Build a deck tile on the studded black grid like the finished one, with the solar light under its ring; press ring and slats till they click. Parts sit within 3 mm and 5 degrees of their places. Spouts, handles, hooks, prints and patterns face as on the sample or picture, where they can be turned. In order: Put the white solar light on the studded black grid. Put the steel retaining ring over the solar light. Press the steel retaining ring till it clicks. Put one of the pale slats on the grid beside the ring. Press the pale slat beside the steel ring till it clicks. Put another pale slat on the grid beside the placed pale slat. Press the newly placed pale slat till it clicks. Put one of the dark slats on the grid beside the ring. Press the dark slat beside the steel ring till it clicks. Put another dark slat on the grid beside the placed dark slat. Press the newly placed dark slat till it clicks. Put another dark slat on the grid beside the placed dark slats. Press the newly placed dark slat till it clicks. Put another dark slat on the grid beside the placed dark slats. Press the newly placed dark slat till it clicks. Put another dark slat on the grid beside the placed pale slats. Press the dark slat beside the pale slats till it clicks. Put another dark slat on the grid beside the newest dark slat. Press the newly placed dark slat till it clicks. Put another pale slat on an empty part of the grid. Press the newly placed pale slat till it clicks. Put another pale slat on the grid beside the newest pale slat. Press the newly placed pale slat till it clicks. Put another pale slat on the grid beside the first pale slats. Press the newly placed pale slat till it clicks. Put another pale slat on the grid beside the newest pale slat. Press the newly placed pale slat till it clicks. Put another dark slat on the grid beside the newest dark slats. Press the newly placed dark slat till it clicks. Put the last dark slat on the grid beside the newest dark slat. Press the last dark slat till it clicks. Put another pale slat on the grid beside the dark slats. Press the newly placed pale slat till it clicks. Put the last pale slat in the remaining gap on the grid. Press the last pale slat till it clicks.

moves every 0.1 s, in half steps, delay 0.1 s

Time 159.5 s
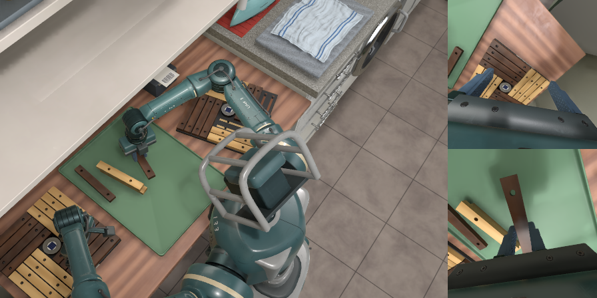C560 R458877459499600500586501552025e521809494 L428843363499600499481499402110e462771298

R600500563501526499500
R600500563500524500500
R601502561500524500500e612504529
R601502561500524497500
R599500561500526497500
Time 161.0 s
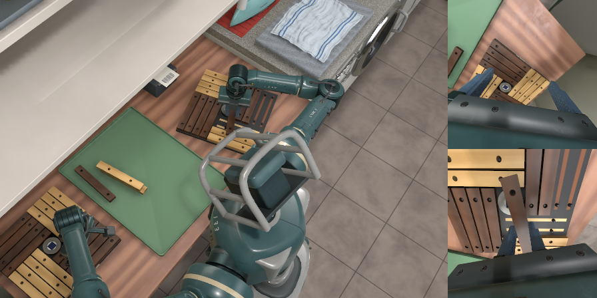C560 R537877507500600500599500486025e609826493 L428843363499600499481499402110e462771298

R599502558500524497500e551520449
R592506557501524499500e538522456
R579514549500520500500
R553522533500512500500
R522526515501506499500
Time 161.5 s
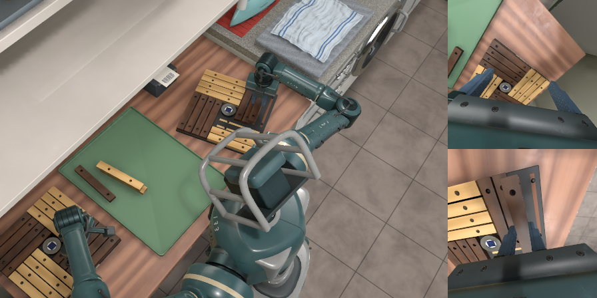C560 R560879521500600499594500467025e622831480 L429843363499600499481499402110e462771298

R504518504
hold
R500500500
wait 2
R499506499
R499510499
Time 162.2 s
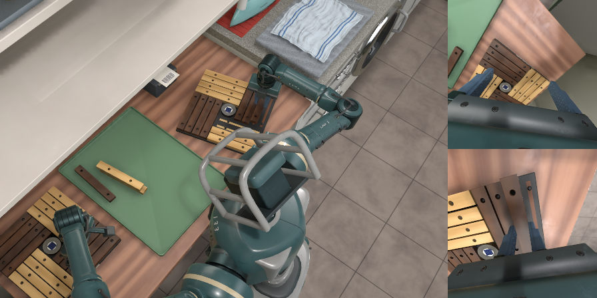C560 R562882522500600500594500465025e623831478 L428843363499600499481499402110e462771298

R499514499
R497514500
R500514500
R500510500
R500506500
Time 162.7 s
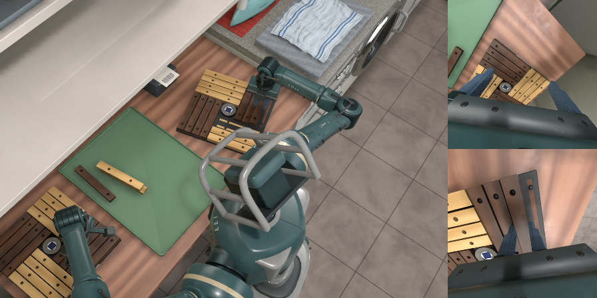C560 R561886522500600500594500465025e623831479 L428843363499600499481499402110e462771298

hold
R500500500500498500500
hold
hold
R500500500500500500510
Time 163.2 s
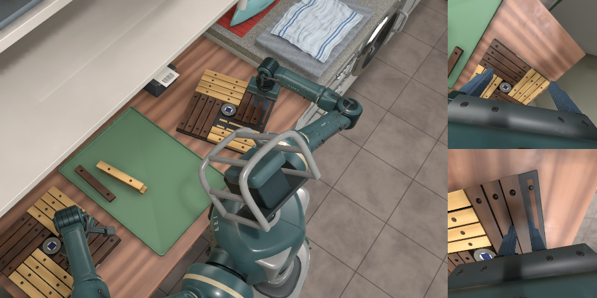C560 R561886522500600500594500466025e623831479 L428843363499600499481499402110e462771298

R500500500500500500508
hold
hold
hold
R500496500
R500492500500500500480
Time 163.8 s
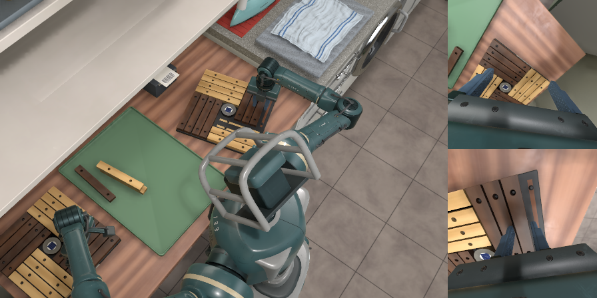C560 R561886522500600500594500466033e623831479 L428843363499600499481499402110e462771298

hold
hold
hold
hold
R500506500
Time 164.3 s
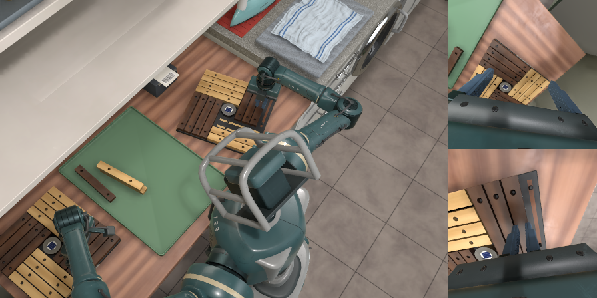C560 R561885522500600500594500466013e623830478 L428843363499600499481499402110e462771298

R500514500
R500520500e499510499
R500524500e499510499
R500532500
R500534500
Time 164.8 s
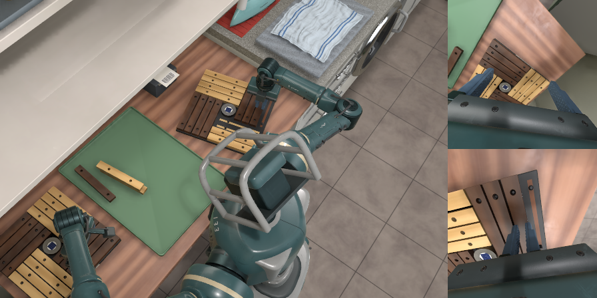C560 R561886522500600501594500466013e622831478 L429843363499600500480500402110e462770298

R500536500
hold
hold
R500518500
R497500497
R479476487500496500500
